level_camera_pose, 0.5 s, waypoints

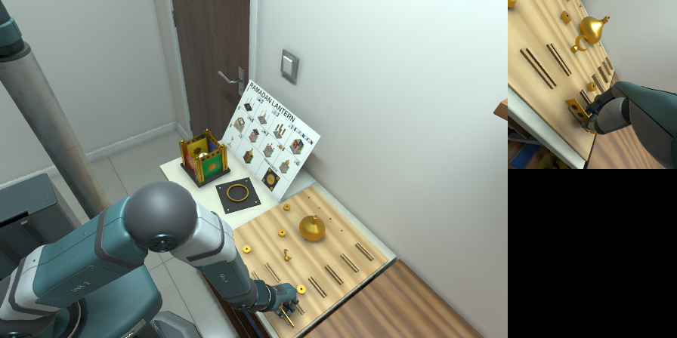R 112 910 297, 17 95 -26, 83 0 56, 1, tips 15 38 125, 24 54 126, 7 53 126. Base. Camera 943, 2 73 68, 100 -3 0
R528728324517595474583500556001t500500500i500500500m500500500 B500500500

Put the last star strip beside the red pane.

R528716325517595474582501557000t501512496i499496498m499495497
